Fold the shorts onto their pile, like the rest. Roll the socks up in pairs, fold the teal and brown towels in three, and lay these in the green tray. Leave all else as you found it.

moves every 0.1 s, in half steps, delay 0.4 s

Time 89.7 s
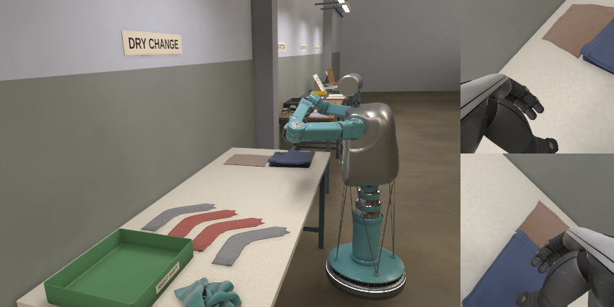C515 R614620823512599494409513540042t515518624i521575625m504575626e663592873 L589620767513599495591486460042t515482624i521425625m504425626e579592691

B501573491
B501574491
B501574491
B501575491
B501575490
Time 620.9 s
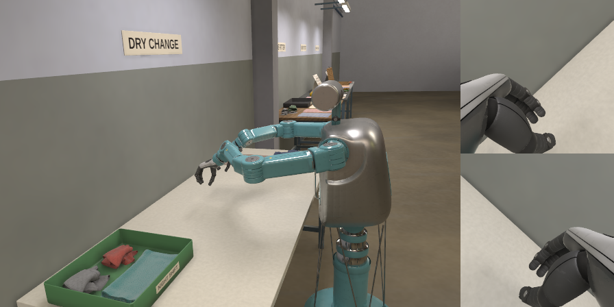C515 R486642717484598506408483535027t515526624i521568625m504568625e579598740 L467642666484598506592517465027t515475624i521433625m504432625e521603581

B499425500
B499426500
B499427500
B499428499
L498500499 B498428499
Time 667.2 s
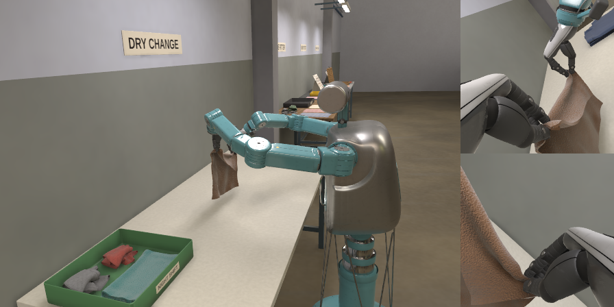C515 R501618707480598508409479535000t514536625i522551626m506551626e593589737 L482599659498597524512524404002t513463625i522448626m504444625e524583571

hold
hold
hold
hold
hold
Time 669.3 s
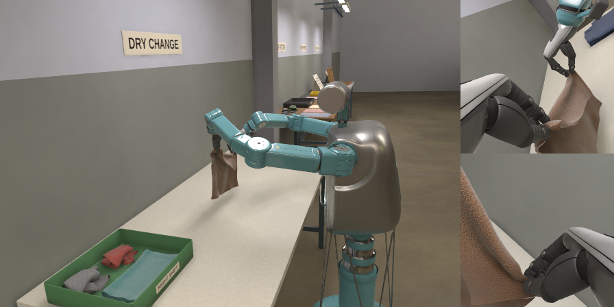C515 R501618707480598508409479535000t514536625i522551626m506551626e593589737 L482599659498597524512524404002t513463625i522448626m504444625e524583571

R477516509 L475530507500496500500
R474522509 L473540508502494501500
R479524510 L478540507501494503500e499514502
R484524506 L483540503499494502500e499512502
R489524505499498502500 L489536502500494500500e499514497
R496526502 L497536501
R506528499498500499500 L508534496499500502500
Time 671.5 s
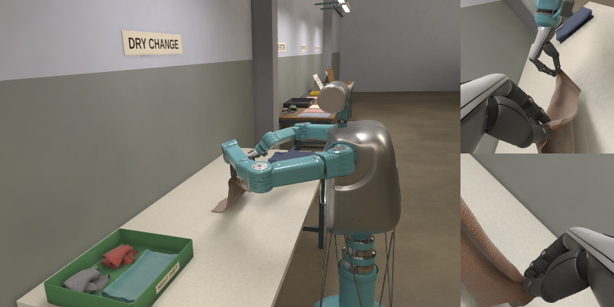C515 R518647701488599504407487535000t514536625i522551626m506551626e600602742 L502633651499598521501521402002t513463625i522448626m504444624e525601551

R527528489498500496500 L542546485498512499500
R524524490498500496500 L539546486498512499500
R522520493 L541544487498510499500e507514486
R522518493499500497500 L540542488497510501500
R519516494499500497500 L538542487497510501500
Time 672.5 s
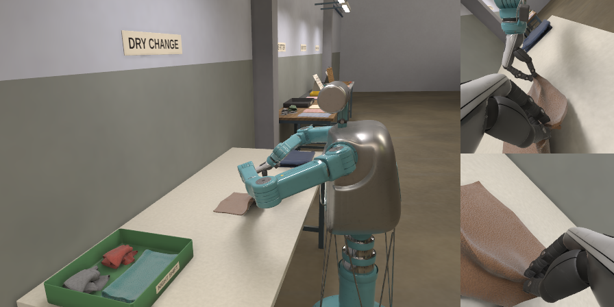C515 R534663695495600502407495535000t514536625i522551626m506551626e605609743 L524656643503598518484518403002t513463625i522448626m504444624e529612541

R507508497 L523534494498506499500
R505508496 L521532495499506502500
R504506498 L519526496499506502500
L511516498
hold
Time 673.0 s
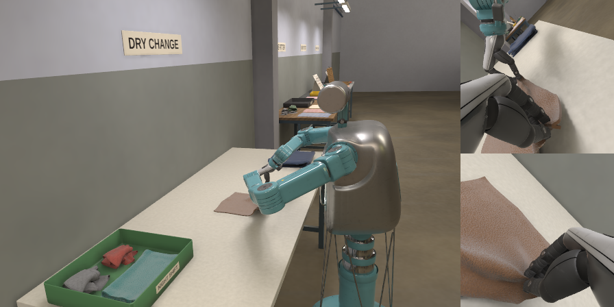C515 R537666694496600501407496535000t514536625i522551626m506551626e606610743 L533668640504599516475517405002t514463625i522448626m504444624e531617540

hold
hold
Lt504474489i498518492m500504498
L499498497t502495497i499498499m500491501
L499498494t502520500i501475500m500480501
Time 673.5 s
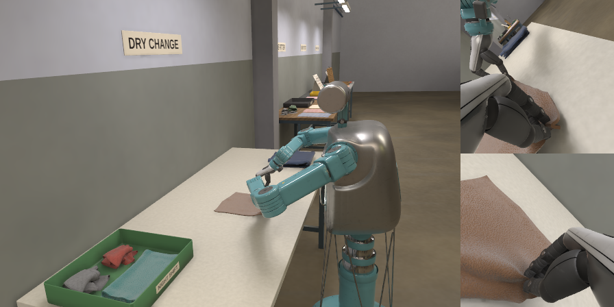C515 R538667694496600501406496535000t514536625i522551626m506551626e606611743 L536673640504599515472516405002t514463625i522448626m504444624e532619540

L497498493t503528500i502471500m500477501
L499498494t502531500i501474499m500483500
R500502500 L499498494t500516500i500485499m500488500
L498498496t500505500i500494499
L498498496
hold
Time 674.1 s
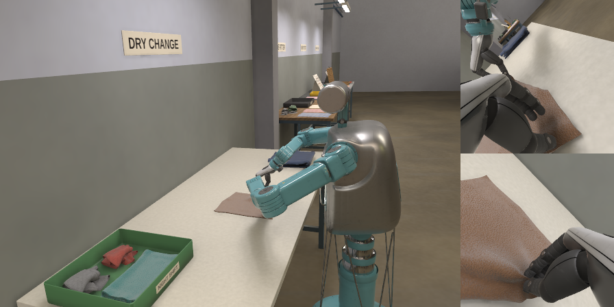C515 R538667694496600501406496535000t514536625i522551626m506551626e606611743 L536673638504599515472516405044t515482625i521424627m504423626e532619539

hold
hold
L498490499498492499500
L495478497498484499500e497480491
L491472496497478501500
L491472496496476499500
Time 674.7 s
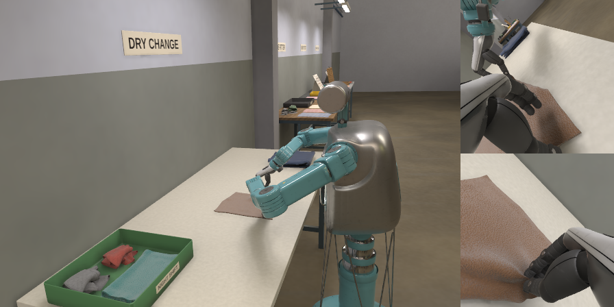C515 R538668694496600501406496535000t514536625i522551626m506551626e606611743 L536672638504599515472516405062t515492625i521414625m504415625e532619538

L491476499496474499500
L492484502496472499500
L491492503497470501500
L492496504497468501500
L491496506497466498500
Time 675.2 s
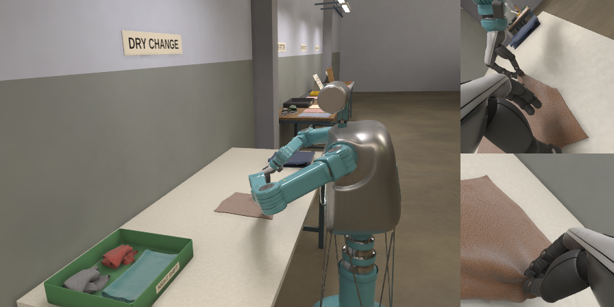C515 R538668694496600501406496535000t514536625i522551626m506551626e606611743 L534667637502599513486514402062t515492625i521414625m504415625e532615536

L492496509497466498500
L490496510497464501500
L490498510497464501500
L489498512498462499500
L489498512498462499500
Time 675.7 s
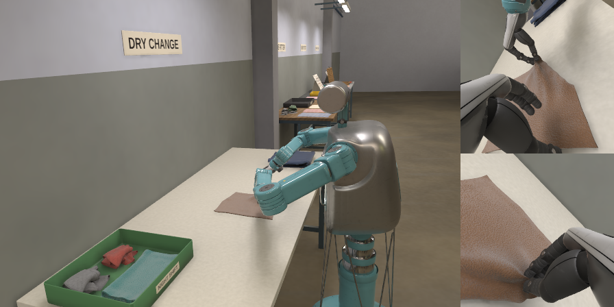C515 R538667694496600501406496535000t514536625i522551626m506551626e606611743 L532665637500599510514510402062t515492625i521414625m504415625e532616536

L490498510496462499500
L490498510496462499500e492508536
L489498512497464501500
L488500511497464501500
R500500500 L490502510497464498500
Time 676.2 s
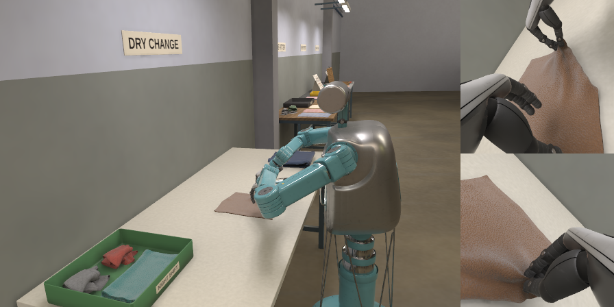C515 R538667694496600501406496535000t514536625i522551626m506551626e606611743 L529664640498600508543508410062t515492625i521414625m504415625e532621542

L490506510497464498500
L489512512498466499500
L489518512498468499500
L490522508498470499500
L493524507498472499500
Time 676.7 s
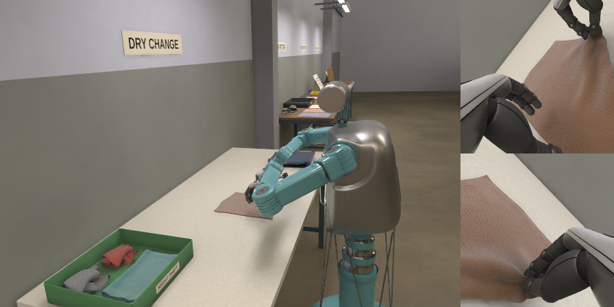C515 R538668694496600501406496535000t514536625i522551626m506551626e606611743 L526664643497600504573505432062t515492625i521414625m504415625e530624553

L497524505498478499500
L499526502498486499500e504508512
L500530500
L500526500
L500518500
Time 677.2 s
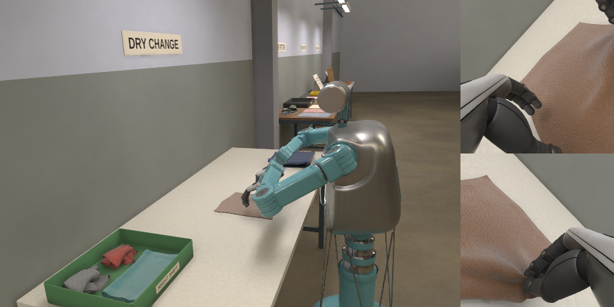C515 R538667694496600501406496535000t514536625i522551626m506551626e606611743 L523669645498600501590502457062t515492625i521414625m504415625e532629562

L500506500
hold
hold
hold
L500502500
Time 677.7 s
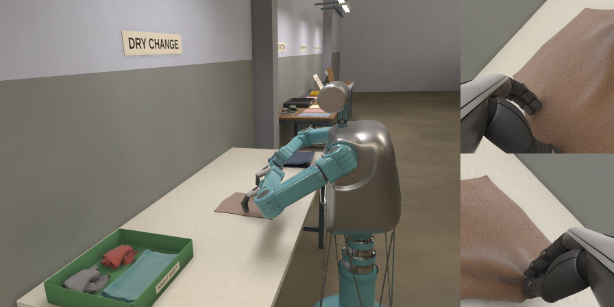C515 R538667694496600501406496535000t514536625i522551626m506551626e606611743 L523675646498600500593502462062t515492625i521414625m504415625e533631564

L500504500
L500504500
L500504500
L500504500
hold
L500504500
hold
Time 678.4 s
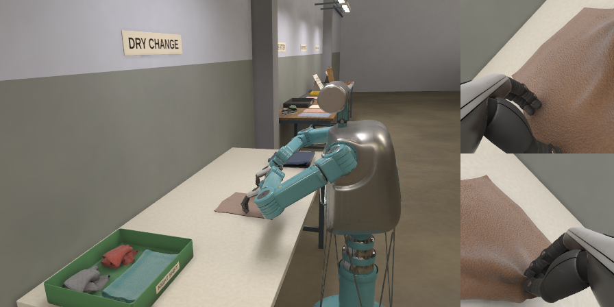C515 R538667694496600501406496535000t514536625i522551626m506551626e606611743 L523676646498600501593502462062t515492625i521414625m504415625e533632564

hold
Lt500498500i500503500m500503500
L500504500t500496500i500505500m500505500
Li500505500m500505500
L500506500t500496500i500505500m500505500
Lt500496500i500505500m500505500
Li500505500m500505500
Lt501496500i500505500m500505500
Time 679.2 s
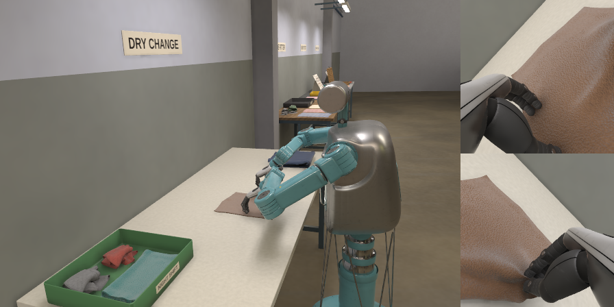C515 R538667694496600501406496535000t514536625i522551626m506551626e606611743 L523676646498600501593502462059t515492625i521417625m504417625e533632564

Lt501495500i500505500m500505500
Li500505500m500505500
Lt500495500i500505500m500505500
Lt500495500i500505500m500505500
Lt500495500i500505500m500505500
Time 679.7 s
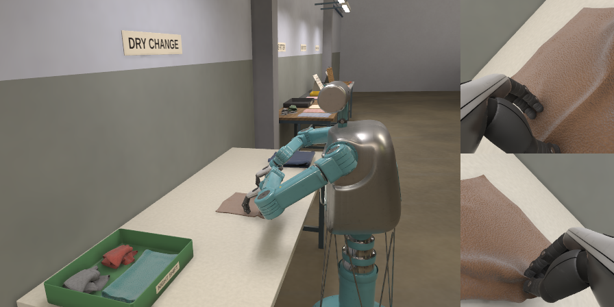C515 R538667694496600501406496535000t514536625i522551626m506551626e606611743 L523676646498600501593502462051t515489625i521423625m504424625e534632564

Lt500494500i500505500m500505500
Lt500494500i500505500m500505500
Lt501494500i500505500m500505500
Lt501494500i500505500m500505500
Lt501494500i500506500m500505500
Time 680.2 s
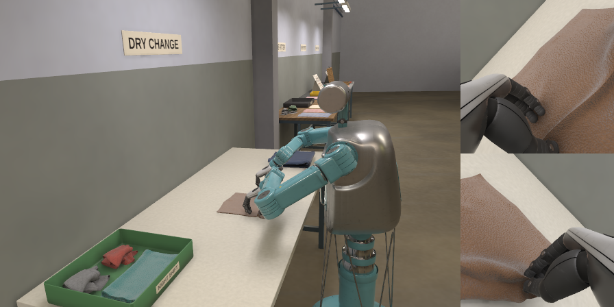C515 R538667694496600501406496535000t514536625i522551626m506551626e606611743 L523676646498600501593502462038t515484625i521431625m504432625e534632564

Lt500493500i500506500m500505500
Lt500493500i500506500m500505500
L499504497t500493500i500506500m500505500
Lt500493500i500506500m500505500
L499506497t500493499i500507499m500505500
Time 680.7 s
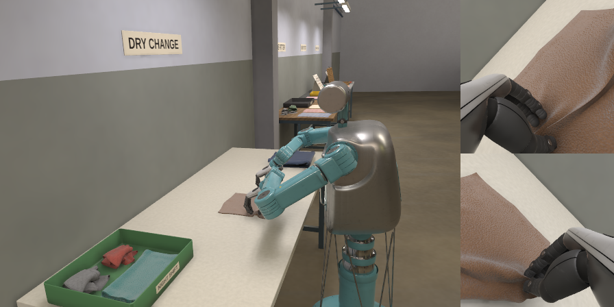C515 R538667694496600501406496535000t514536625i522551626m506551626e606611743 L523676646498600501593502462024t515478625i521438626m504439625e533632564

L500506500t500493499i500507499m500505500
Lt500492500i500506499m500505500
Lt501497499i500506498m500506499
Lt501489497i499506498m500504498
Lt502477493i498514495m501508496
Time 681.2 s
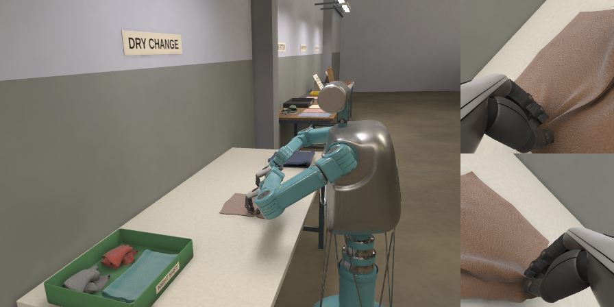C515 R538667694496600501406496535000t514536625i522551626m506551626e606611743 L523676646498600501593502462008t515470625i521446626m504446626e533632563

Lt504467487i497519491m501511494
L501506498t504466486i496520490
hold
Lt504467486m501511494
hold
